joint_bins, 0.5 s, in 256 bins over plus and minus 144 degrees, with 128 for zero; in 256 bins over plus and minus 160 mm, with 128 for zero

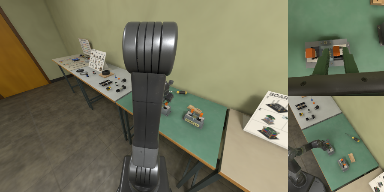R joints 8 17 114 -40 25 -116, 490 -169 135, 42 -33 -84, -63 -78 -1, 25. Torso joints 443. Base. Camera -82 0 618, 79 1 -61, 1 -100 0

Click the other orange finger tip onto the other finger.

122 119 130 134 137 125 161 128 128 128 128
